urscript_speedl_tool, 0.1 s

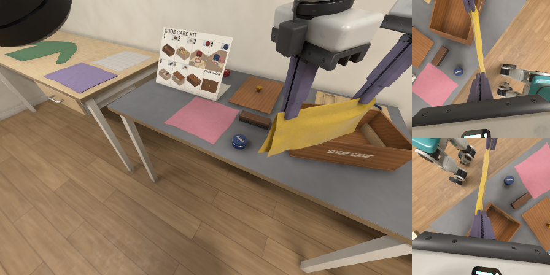R 357 194 316, -17 98 -5, -26 0 96, 2. L 169 194 263, 16 99 5, 26 1 -96, 2. Base. Head 0 46. Camera 473, 0 72 70, 100 0 0

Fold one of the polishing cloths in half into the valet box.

speedl(in_tool([0.007, 0.005, -0.002, 0.00, 0.00, 0.00]), a=5) # right
rq_move(249) # right
speedl(in_tool([-0.004, -0.004, 0.002, 0.00, 0.00, 0.00]), a=5) # left
rq_move(249) # left
set_base([-0.038, -0.004, -0.07])
set_head([0.00, 0.00])
